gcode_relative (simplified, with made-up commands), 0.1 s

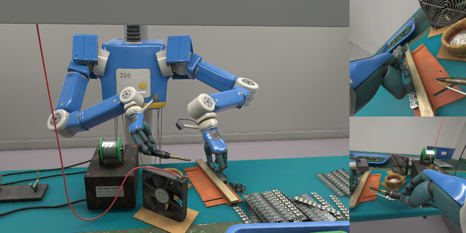R 546 102 63, 33 54 -77, 93 -35 15, 9, tips 16 33 124, 22 54 125, 4 61 125. L 623 309 18, 11 6 -99, -90 -42 -13, 0, tips 18 -36 106, 19 -53 108, 7 -44 65. Base. Camera 1410 141 503, -94 4 -35, 4 100 2

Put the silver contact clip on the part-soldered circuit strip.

T1 G91 G1 X0.0 Y0.0 Z0.0 A0.0 B0.0 C0.0 S0.0
T2 G91 G1 X0.1 Y-0.3 Z0.5 A0.0 B0.0 C0.0 S0.4
T2 M100 (thumb) 0.0 2.0 0.5
T2 M100 (index) -0.1 -2.0 1.0
